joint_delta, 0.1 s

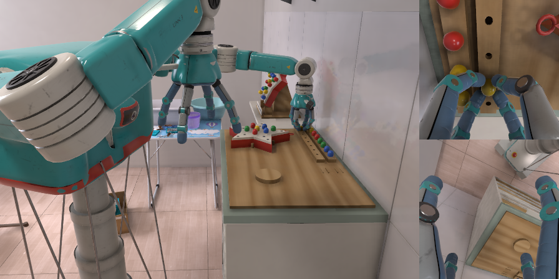R joints 87 46 -47 106 103 -113 -7, 394 -145 247, 0 0 -100, 1 100 0, 126, tips 0 -73 123, 72 0 123, 0 72 123, -72 0 123. L joints 65 66 -64 57 -90 85 -113, 538 523 37, 0 0 -100, -45 -89 0, 15, tips 0 13 123, 15 0 123, 0 -15 124, -16 0 123. Torso joints 486. Base. Camera 603 -685 436, -31 88 -36, 95 32 -2

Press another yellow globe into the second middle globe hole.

R500500500499500500500500 L501497499494499500497485t500498500i496500500m500503500r505500500 B500500500
